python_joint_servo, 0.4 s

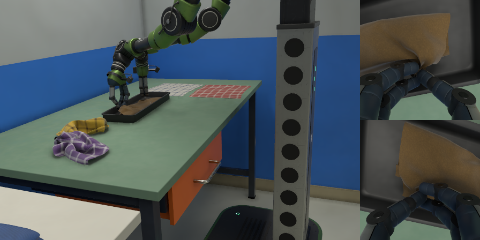R joints -19 27 50 -41 -75 -89, 617 -115 851, 0 0 -100, -46 89 0, 0, tips 0 1 143, 12 7 144, -12 5 146. L joints -18 28 49 -40 -84 -77, 605 122 852, 0 0 -100, 21 98 0, 0, tips 0 4 145, 12 -10 145, -12 -6 148. Torso joints 762. Base. Camera -269 1350 1204, 41 -87 -28, -91 -42 -5
right.servo_j([-0.324, 0.471, 0.880, -0.721, -1.304, -1.548])
right.gripper.move(0.000)
right.move_thumb(0.000, 0.001, 0.143)
right.move_index(0.012, 0.007, 0.144)
right.move_middle(-0.012, 0.005, 0.146)
left.servo_j([-0.320, 0.491, 0.851, -0.698, -1.463, -1.341])
left.gripper.move(0.000)
left.move_thumb(0.000, 0.004, 0.145)
left.move_index(0.012, -0.010, 0.145)
left.move_middle(-0.012, -0.006, 0.148)
torso.move(0.762)
base.move(0.000, 0.000, 0.000)

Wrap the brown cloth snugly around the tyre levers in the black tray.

right.servo_j([-0.326, 0.453, 0.928, -0.715, -1.316, -1.585])
right.move_thumb(0.000, 0.008, 0.138)
right.move_index(0.012, 0.002, 0.142)
right.move_middle(-0.012, -0.005, 0.141)
left.servo_j([-0.321, 0.472, 0.898, -0.699, -1.475, -1.372])
left.move_thumb(0.000, -0.010, 0.137)
left.move_index(0.012, -0.003, 0.143)
left.move_middle(-0.012, 0.009, 0.141)
